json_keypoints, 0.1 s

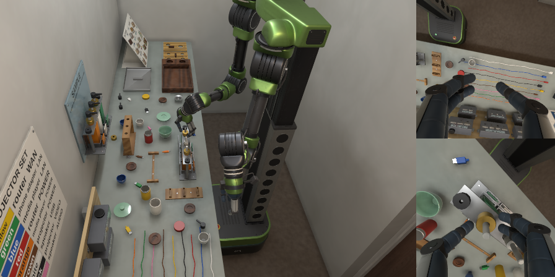R 370 -29 160, -3 3 -100, -74 68 4, 42, tips 0 -29 145, 12 30 146, -12 29 146. L 267 618 415, 0 0 -100, -9 100 0, 36, tips 0 27 145, 12 -26 147, -12 -26 147. Base. Camera 466 1187 1288, -13 -71 -69, -99 12 7
{"right": {"points": [374.4, -32.6, 279.8, 393.2, -49.9, 158.6, 347.8, -8.1, 161.3], "thumb": [0.0, -29.1, 144.8], "index": [11.5, 30.5, 146.1], "middle": [-11.5, 29.0, 146.4]}, "left": {"points": [266.7, 618.5, 534.7, 264.2, 646.2, 414.7, 269.0, 590.7, 414.7], "thumb": [0.0, 26.7, 145.4], "index": [11.5, -25.8, 146.8], "middle": [-11.5, -26.4, 146.5]}, "base": [0.0, 0.0, 0.000]}

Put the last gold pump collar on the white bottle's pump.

{"right": {"points": [373.2, -33.4, 281.9, 393.2, -49.8, 160.7, 344.8, -10.5, 163.4], "thumb": [0.0, -29.8, 144.8], "index": [11.5, 29.9, 147.1], "middle": [-11.5, 29.6, 146.8]}, "left": {"points": [265.9, 617.5, 535.3, 263.3, 645.3, 415.4, 268.2, 589.7, 415.3], "index": [11.5, -25.9, 146.8], "middle": [-11.5, -26.0, 146.4]}, "base": [-0.2, -0.2, 0.000]}
